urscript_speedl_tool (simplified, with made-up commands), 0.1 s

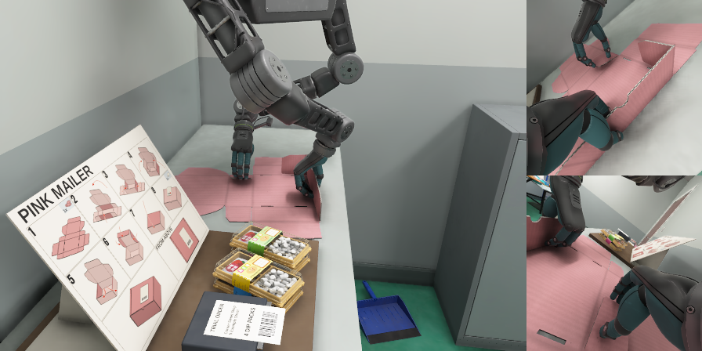R -49 524 1206, -2 98 -20, -8 -20 -98, 47, tips 15 10 126, 21 72 126, 4 72 126, -12 71 122. L 154 538 1108, 23 97 -6, 94 -24 -22, 0, tips 19 -39 123, 21 -52 125, 5 -50 124, -12 -45 120. Base. Camera 1358, 1 40 92, 100 -1 0

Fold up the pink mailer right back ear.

right: speedl(in_tool([0.002, -0.004, -0.007, 0.00, 0.00, 0.00]), a=5)
right: rq_move(115)
right: set_thumb([0.000, -0.021, -0.004])
right: set_index([0.000, -0.018, -0.005])
right: set_middle([0.000, -0.010, -0.003])
right: set_ring([0.000, -0.028, 0.000])
left: speedl(in_tool([0.002, 0.003, 0.000, 0.00, 0.00, 0.00]), a=5)
left: rq_move(255)
left: set_thumb([0.000, 0.000, 0.000])
left: set_index([0.000, 0.000, 0.000])
left: set_middle([0.000, 0.000, 0.000])
left: set_ring([0.000, 0.000, 0.000])
set_base([0.000, 0.000, 0.00])
